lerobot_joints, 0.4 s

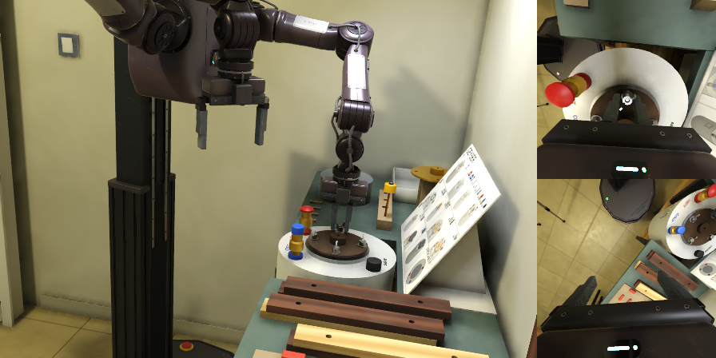R joints 161 66 -146 140 -80 24 -172, 323 -280 1158, 0 -1 -100, 58 82 -1, 110. L joints 86 19 -121 89 -57 -3 84, 448 83 882, 0 0 -100, 97 25 0, 23. Torso joints 853. Base. Camera 833 -1193 1430, -40 86 -31, 90 44 6
{"right_j1.pos": 161.3, "right_j2.pos": 66.1, "right_j3.pos": -146.5, "right_j4.pos": 139.8, "right_j5.pos": -80.5, "right_j6.pos": 23.7, "right_j7.pos": -172.2, "right_grip.pos": 100, "left_j1.pos": 85.9, "left_j2.pos": 19.1, "left_j3.pos": -121.5, "left_j4.pos": 89.1, "left_j5.pos": -57.1, "left_j6.pos": -3.3, "left_j7.pos": 84.4, "left_grip.pos": 21, "t1.pos": 852.9, "forward.pos": 0.0, "left.pos": 0.0, "turn_left.pos": 0.0}

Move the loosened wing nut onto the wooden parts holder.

{"right_j1.pos": 161.4, "right_j2.pos": 66.2, "right_j3.pos": -146.5, "right_j4.pos": 139.9, "right_j5.pos": -80.5, "right_j6.pos": 23.7, "right_j7.pos": -172.2, "right_grip.pos": 100, "left_j1.pos": 86.0, "left_j2.pos": 19.3, "left_j3.pos": -121.5, "left_j4.pos": 89.3, "left_j5.pos": -57.2, "left_j6.pos": -3.6, "left_j7.pos": 84.5, "left_grip.pos": 0, "t1.pos": 852.9, "forward.pos": 0.1, "left.pos": 0.0, "turn_left.pos": 0.0}
